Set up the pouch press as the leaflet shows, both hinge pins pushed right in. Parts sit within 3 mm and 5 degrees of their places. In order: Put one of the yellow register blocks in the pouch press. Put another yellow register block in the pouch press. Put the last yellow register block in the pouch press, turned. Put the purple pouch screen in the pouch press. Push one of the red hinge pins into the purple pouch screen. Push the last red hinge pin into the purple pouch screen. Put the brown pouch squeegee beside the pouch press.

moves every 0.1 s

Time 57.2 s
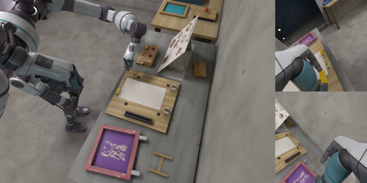C555 R441617336501600501600499500026t522526653i522590655m509554593e354651299 L484724459500600496532504595023t521472653i522414654m509444578e436697576

L475504453e508510473
L478511459
L485516471
L493521486
L499519497
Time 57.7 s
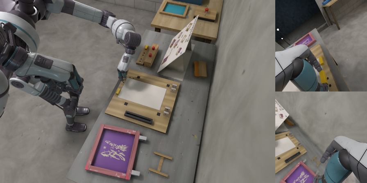C555 R441617336501600501600499500026t522526653i522590655m509554593e354651299 L476731443499600496532504595023t521472653i522414654m509444578e438702565

L501512501
L500506501
hold
hold
hold
hold
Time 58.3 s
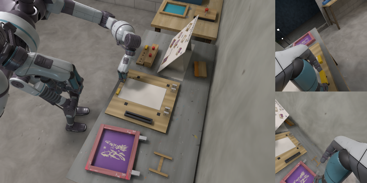C555 R441617336501600501600499500026t522526653i522590655m509554593e354651299 L476733444499600496532504595023t521472653i522414654m509444578e437704565

L500500500500499500500
L500500499501499500500t503481496
L500502499
L500504499
L500506500
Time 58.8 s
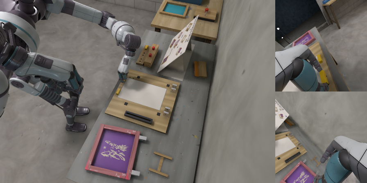C555 R441617336501600501600499500026t522526653i522590655m509554593e354651299 L476735443499600497531504595023t522472653i522414654m509444578e437704565

L500505500
L500505500
L500506500
L500506500
L500506500
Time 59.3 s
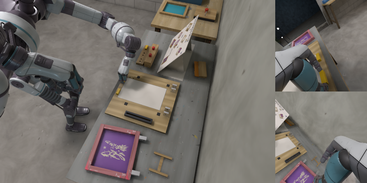C555 R441617336501600501600499500026t522526653i522590655m509554593e354651299 L476737443499600497531504595023t522472653i522414654m509444578e436705565

L500504500
hold
L500501500
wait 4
Lt500491498i501509498
Lt499500500i500501500
Lt500501500i500499500
